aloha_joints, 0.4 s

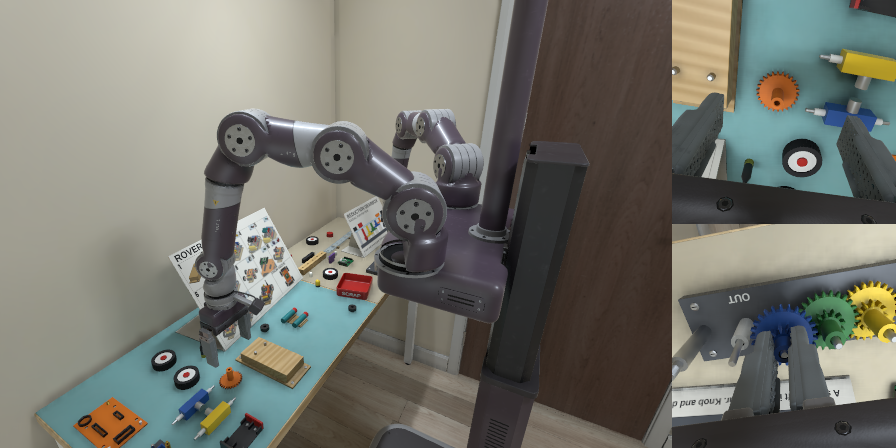R joints 46 58 24 82 0 16 -48, 339 -481 78, 0 0 -100, -2 100 0, 14. L joints 22 54 16 96 1 14 -23, 424 334 122, 0 0 -100, 1 100 0, 90. Torso joints 858. Base. Camera -106 752 684, 46 -80 -38, -87 -50 -1
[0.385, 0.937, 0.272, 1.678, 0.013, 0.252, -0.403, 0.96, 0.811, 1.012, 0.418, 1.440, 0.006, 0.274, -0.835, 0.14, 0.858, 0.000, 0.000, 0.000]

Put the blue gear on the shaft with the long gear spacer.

[0.385, 0.937, 0.272, 1.678, 0.013, 0.252, -0.402, 0.96, 0.811, 1.036, 0.420, 1.421, 0.006, 0.265, -0.835, 0.00, 0.858, 0.000, 0.000, 0.000]
